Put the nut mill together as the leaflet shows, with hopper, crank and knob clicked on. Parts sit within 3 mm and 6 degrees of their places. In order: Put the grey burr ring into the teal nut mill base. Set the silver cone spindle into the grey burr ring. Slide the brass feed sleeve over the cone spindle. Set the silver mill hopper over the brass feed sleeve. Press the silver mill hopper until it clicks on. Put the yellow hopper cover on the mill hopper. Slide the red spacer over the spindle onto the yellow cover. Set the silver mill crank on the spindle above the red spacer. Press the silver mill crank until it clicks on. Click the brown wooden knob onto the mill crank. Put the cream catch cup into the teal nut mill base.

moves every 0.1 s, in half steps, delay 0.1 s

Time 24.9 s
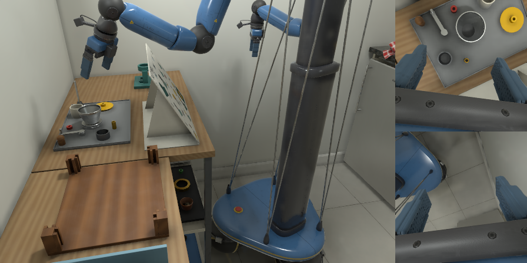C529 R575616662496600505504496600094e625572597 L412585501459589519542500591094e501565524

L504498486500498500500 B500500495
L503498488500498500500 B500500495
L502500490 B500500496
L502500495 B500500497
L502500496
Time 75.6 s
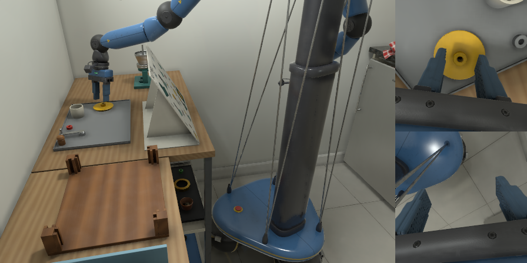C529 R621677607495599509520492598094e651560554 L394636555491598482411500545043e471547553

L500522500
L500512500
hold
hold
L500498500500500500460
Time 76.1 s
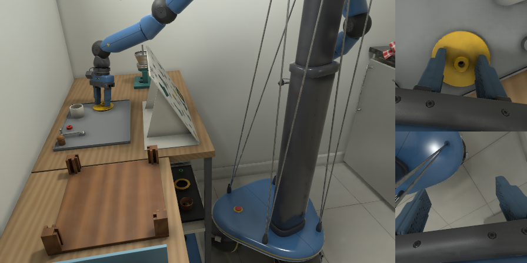C529 R621677607495599509520492598094e651560554 L394640556491598482411500545043e469544554

L500500500500500500460
L499500501500500500460
L500500500500500500461
L500498500
hold
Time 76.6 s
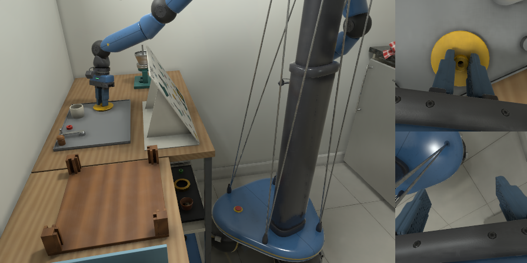C529 R621677607495599509520492598094e651560554 L394640556491598482411500545020e469544554

hold
hold
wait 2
L500478500500502500500
L500454503500504500500
L506444516500514497500
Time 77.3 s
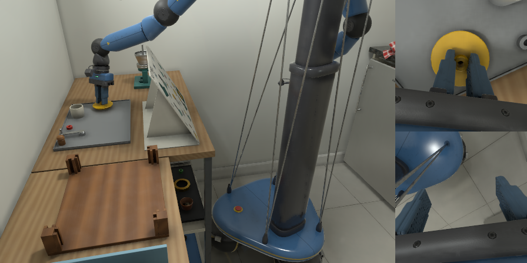C529 R620677607495599509520492598094e651560554 L394636556490598482412500547020e473549553

L509438533500526497500
L513436556500532497500
L521436573500536497500
L529438582499538499500
L533438583500536500500
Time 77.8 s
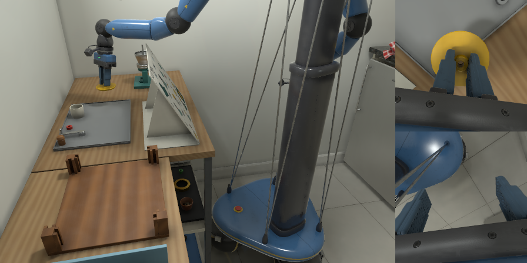C529 R621677607495599509520492598094e651560554 L400617574486598485432501573020e483555557

L538440582500536500500
L540442582500536500500
L540442582501536499500
L538444582501536499500
L536444584500536500500
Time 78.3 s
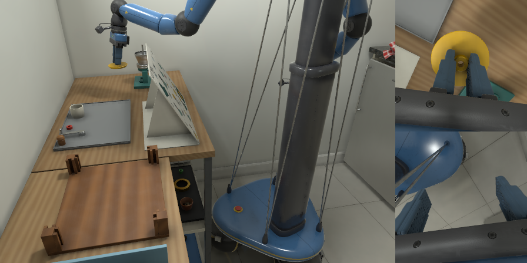C529 R621677607495599509520492598094e651560554 L409602595482598491458501591020e490558564

L537444585500536500500
L540446585501536501500
L540448585503536500500
L539454584501536499500
L539464581500536500500
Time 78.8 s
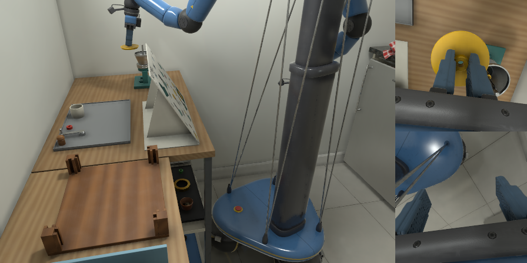C529 R621677607495599509520492598094e651560554 L421586620480598499495500600020e492556573

L538484577500536500500
L535498571500534500500
L526512555501526501500
L518518538501520501500
L511512517
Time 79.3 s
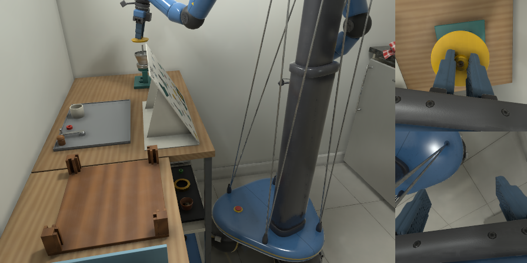C529 R621677607495599509520492598094e651560554 L429588635479598504520500598020e495555579

hold
L501500499501500499500
hold
hold
L499510501
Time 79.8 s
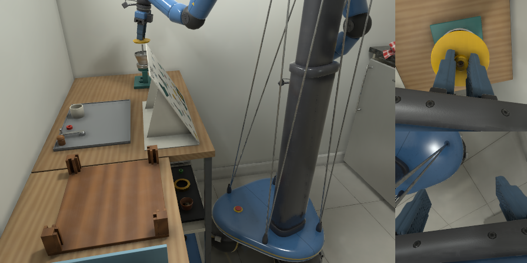C529 R621677607495599509520492598094e651560554 L429588636480598505521500598020e495555579

L499520501
L500526500
L499530499
L500540497
L500548500
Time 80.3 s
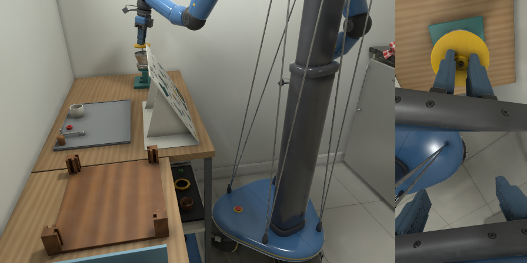C529 R621677607495599509520492598094e651560554 L429596636480598504521500598020e496556578

L500542500
L500528500
L501514499
hold
hold
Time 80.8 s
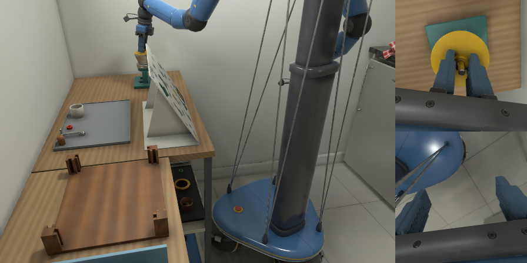C529 R621677607495599509520492598094e651560554 L429603636480598505521500598020e497557577

hold
L500500500500500500512
hold
hold
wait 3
L500488500
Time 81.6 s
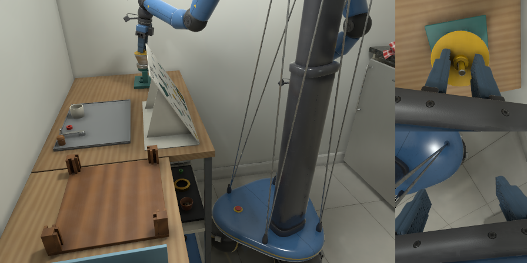C529 R621677607495599509520492598094e651560554 L429603636480598505521500598032e497557577

L500466500
L500450500
L500446500
L494452497499500501500
L485466489500500503500
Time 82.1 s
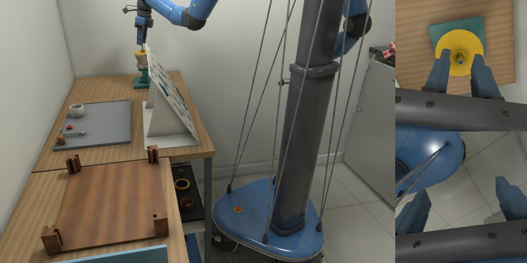C529 R621677607495599509520492598094e651560554 L429591636479598504521500598032e496555579

L471482478501500504500
L458498466501500504500
L442504455500500506500
L429500446501500507500
L423492440502500509500
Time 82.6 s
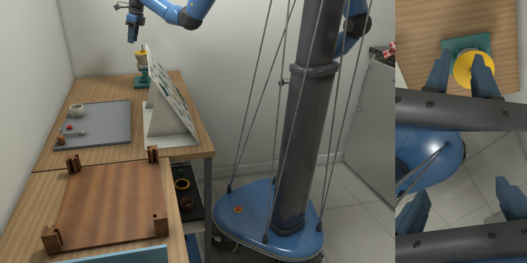C529 R621677607495599509520492598094e651560554 L415590625474597505521500598032e491555575

L421488437502500511500
L423486440501500510500
L426486443502498509500
L437486452502498509500
L452490463501500507500
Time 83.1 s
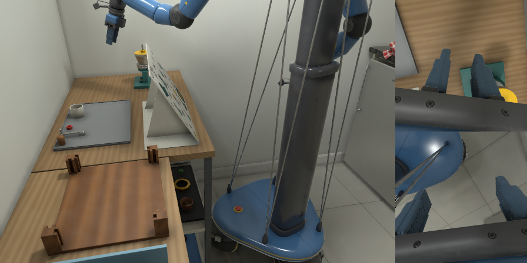C529 R621677607495599509520492598094e651560554 L395586610466594507520500598032e483552569

L470494476
L488496490
hold
hold
hold
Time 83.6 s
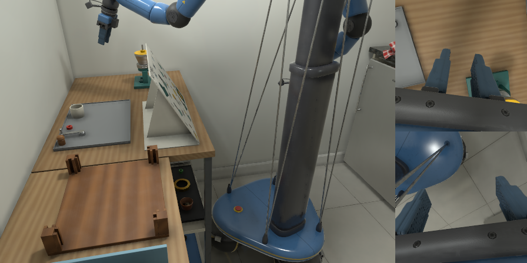C529 R621677607495599509520492598094e651560554 L391585607465593507521500598032e481551568

hold
L503502500
hold
hold
hold
B498500500
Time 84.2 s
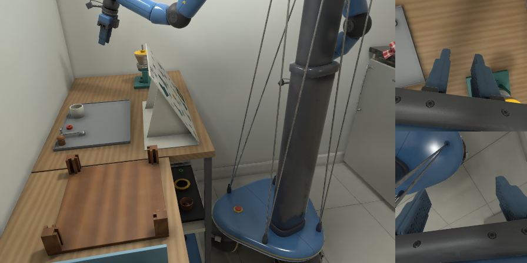C529 R621677607495599509520492598094e651560554 L391586607465593507521500598032e481551568

B492502499
B483504498
B474507497
B466509496
L503494489501500501500 B459510495
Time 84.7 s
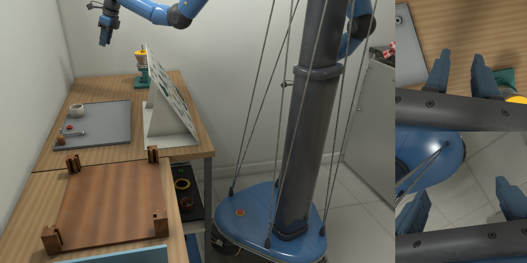C529 R624677597496600509521492598094e653560542 L394586599465593507521500598032e484551558

L502496493 B452512494
B447513493
B443514493
B439515493
B437516492
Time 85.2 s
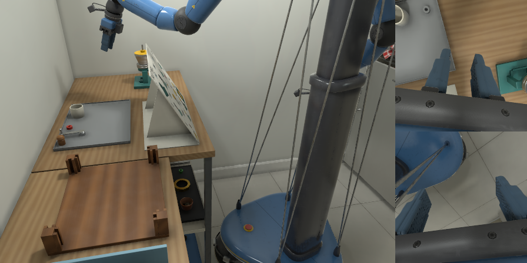C529 R633677566496600509523492597094e661560511 L403586573465593508524500597032e492551531

B436516492
B437516492
B438516493
B441515493
B444514493
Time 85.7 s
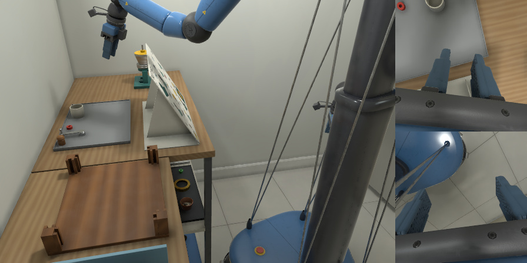C529 R642677529496599510526492596094e668560474 L413585543465593510527500596032e500551499

B450513493
B456511494
B463509496
B470507497
B478505497
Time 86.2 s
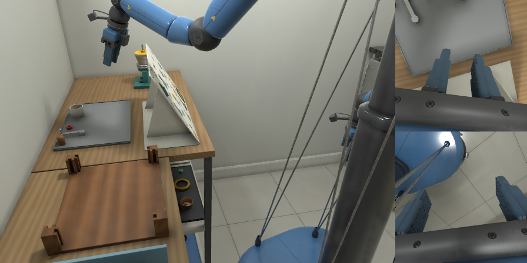C529 R647676505496599510528492596094e672560450 L419585523465593511529500596032e505551478

B487503498
B495502499
B498504500
B496510499
L497502500 B492518497
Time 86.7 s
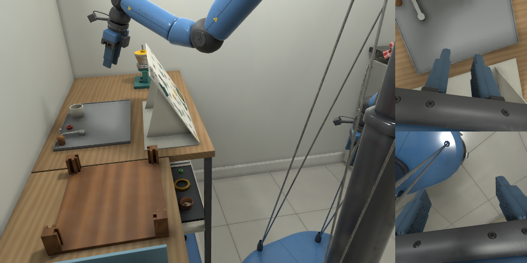C529 R647677501496599509528492596094e672560444 L419586521465593510529500596032e504551473

R498498496500500500500 B489525496
B486530496
B484534496
B483537495
B483539494
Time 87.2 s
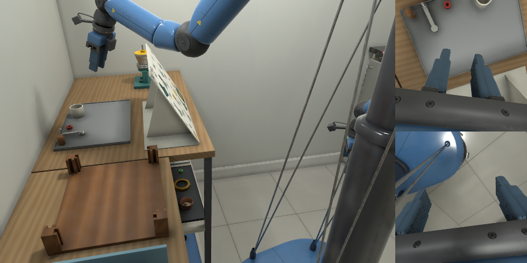C529 R635677486496599509530492595094e658560429 L407586509465593511531500595032e492551462

B483539494
B483538494
B483536494
B485533495
B487529496
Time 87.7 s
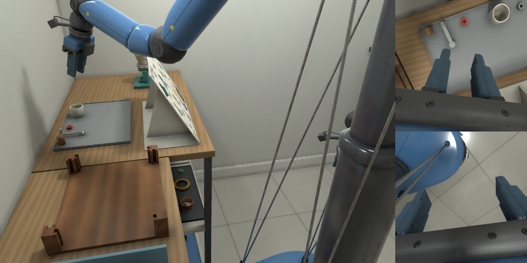C529 R620677469496599509532492594094e642560412 L393586498466593512533500594032e477551448

B490523497
B492517497
B495510498
hold
hold
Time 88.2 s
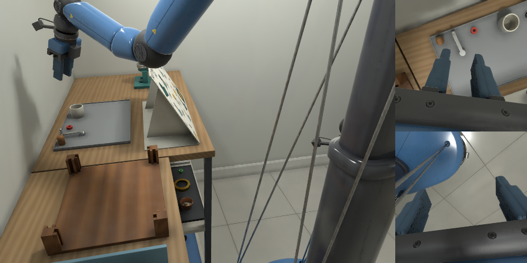C529 R614677462497599510533492594094e636560405 L387586493466593512534500594032e471551442

hold
hold
R498498499
hold
hold
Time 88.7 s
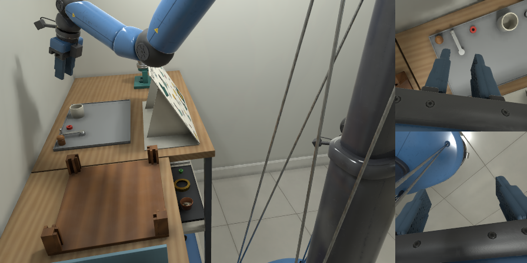C529 R615677462496600509533492594094e636560405 L388586493466593512534500594032e471551442

hold
hold
hold
R500504500 L500502500
R500512500e500512500 L500512500e500512500
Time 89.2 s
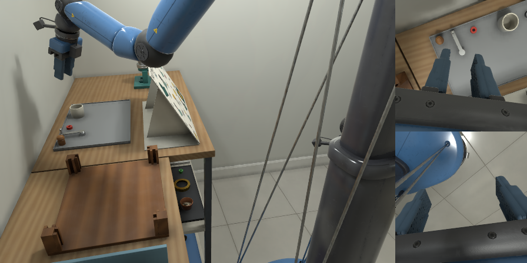C529 R615677462496599509533492594094e637561405 L388586493466593512534500594032e471551442

R500522500e500524497 L498524499e500526500
R500532500e500536497 L500534500e500538500
R500542500e499542502 L500542500e500542500
R500552500e498546506 L502552501e501544498
R500552500e498546506 L500550500e501544498
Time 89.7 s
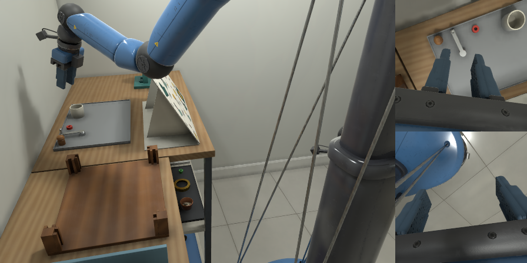C529 R615689462496600509533492594094e636570406 L388598493466593512534500594032e472561442

R500544500e499542502 L500542500e500542500
R500538500e500540500 L500538500e500540500
R500538500e500540500 L500540500e500540500
R500540500e500540500 L500542500e500540500
R500540500e500540500 L500538500e500540500
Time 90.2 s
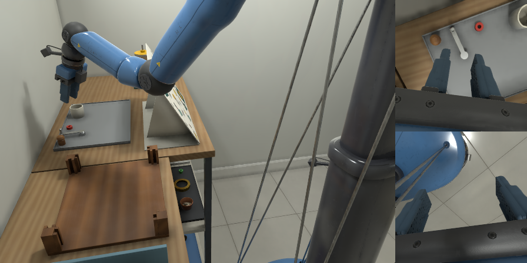C529 R615699462496599509533492594094e636582406 L388609493466593512534500594032e472572442

R500540500e500540500 L500536500e500540500
R500538500e501540498 L500538500e500540500
R500538500e501540498 L500540500e500542500
R501540498e500540500 L501540498e500542500
R500538500e500540500 L501538498e500540500
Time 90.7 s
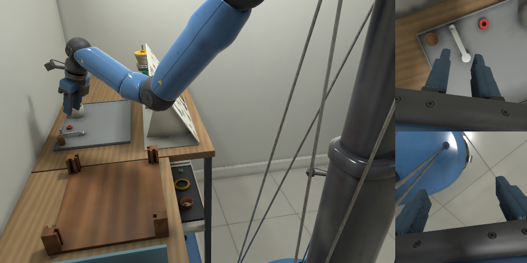C529 R615710462496600509533492594094e636593406 L388620493466593512534500594032e472584442

R500538500e500540500 L500538500e500540500
R500540500e500540500 L500538500e500540500
R500538500e501540498 L500538500e500540500
R500530500e502536494 L500530500e499538502
R500520500e502528491 L500520500e497530503
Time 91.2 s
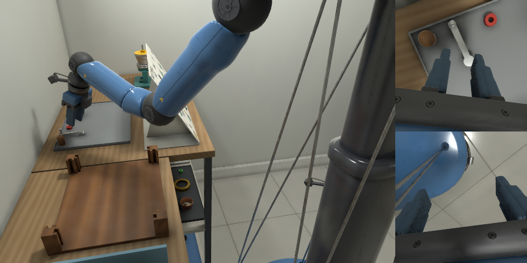C529 R615721462496600509533492594094e636604406 L388630493466593512534500594032e472595442

R500508500
hold
hold
hold
hold
L490502515502500504500
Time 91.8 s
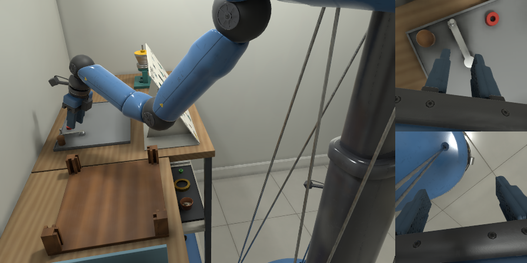C529 R615722462496599509533492594094e637605405 L388631493466593512534500594032e471596442

L479502532504500511500
L470504545506500515500
L464506553506500518500
L457512552507500519500
L453518544506500518500
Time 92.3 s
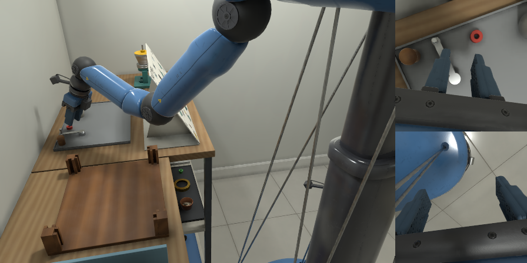C529 R615722462496599509533492594094e637606405 L380632504455588516534500594032e469592447

L459516534506500515500
L468512526505500512500
L484508513
hold
hold
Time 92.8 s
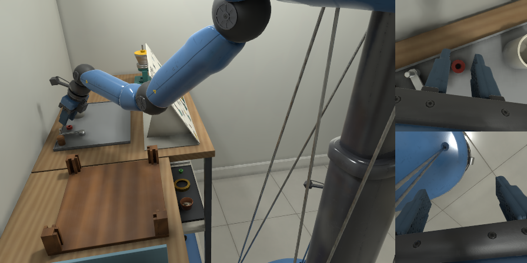C529 R615722462496599509533492594094e637606405 L372636511446582519533500594032e467588451

hold
L500500500
L500506500
L498520499499500502500
L500528497
L500524500
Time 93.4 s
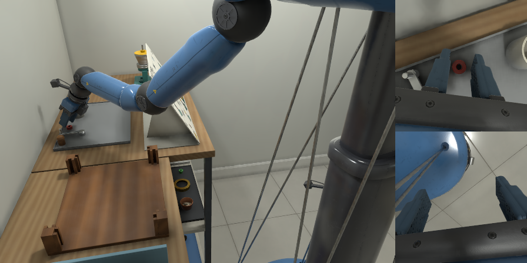C529 R615722462496599509533492594094e637606405 L372639511446582519533501594032e467588451

L501516498502500501500
L500506500
hold
L500498500
L500500500500500500468
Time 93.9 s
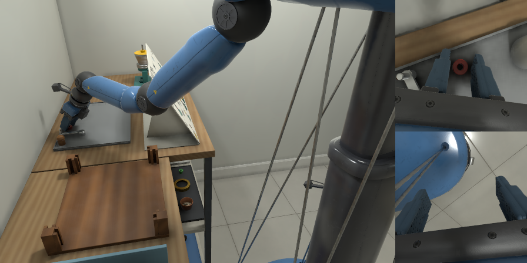C529 R615722462496599509533492594094e637606405 L372642511445582519533500594032e467589450

L500500500
hold
hold
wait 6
L498498499
hold
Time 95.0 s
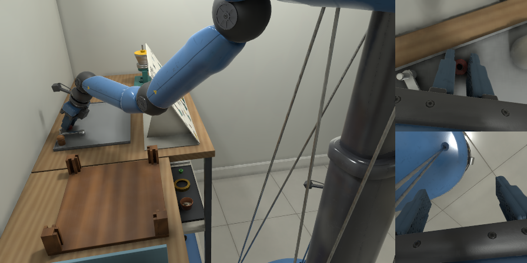C529 R615722462496599509533492594094e637606405 L372641511445582519533500594021e467588450

hold
hold
L500478500
L501460498
L505460491
L508466478
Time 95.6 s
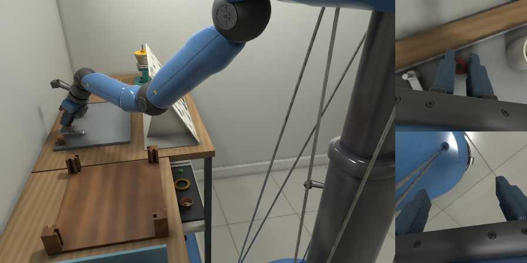C529 R615722462496600509533492594094e637606405 L372636510445582519533500594021e468589449

L512462463
L516458456
L516460459
L512464466
L507480479
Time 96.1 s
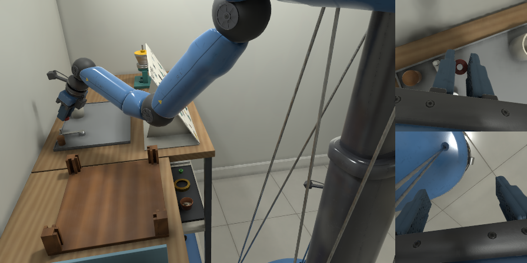C529 R615722462496599509533492594094e637606405 L376626500445581520534500594021e471596443

L502494494
hold
hold
R500498500
R500492500e500494500 L500492500e500492500
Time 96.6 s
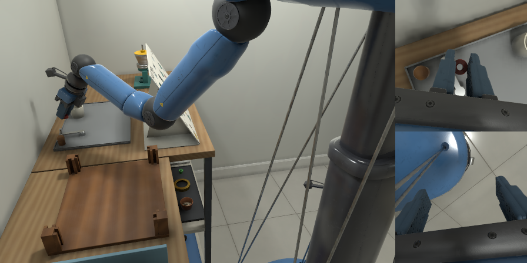C529 R615722462496600509533492594094e637605405 L376624499445582519533500594021e472596443

R500482500e500482500 L500482500e500482500
R500470500e499470502 L500470500e500468500
R500460500e500460500 L500460500e500460500
R500450500e501454496 L500450500e499456502
R500450500e502454494 L501448498e499456502
